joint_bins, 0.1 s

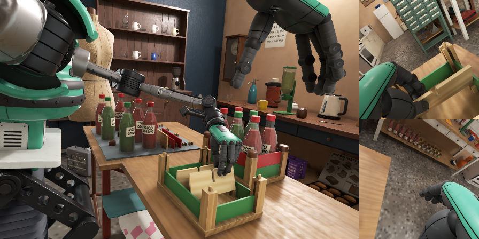R joints 69 118 -40 130 -87 73 -138, 354 -424 359, 0 1 -100, 94 -35 -1, 96, tips 15 -12 123, 21 106 124, 4 106 125, -13 107 122, -28 104 102. L joints 77 8 -88 65 121 -48 -57, 468 -176 99, -14 -28 -95, 5 96 -29, 1, tips 16 -38 125, 24 -55 125, 6 -53 125, -10 -43 56, -22 -42 51. Torso joints 264. Base. Camera 78 -663 368, 45 87 -21, 89 -45 6

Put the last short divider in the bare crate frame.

128 128 128 128 128 128 128 255 128 128 128 128 128 128 128 128 128 128 128 128 128 128 128 127 129 128 128 128 128 127 0 128 128 128 128 128 128 128 128 128 128 128 128 128 128 128 128 128 128 128
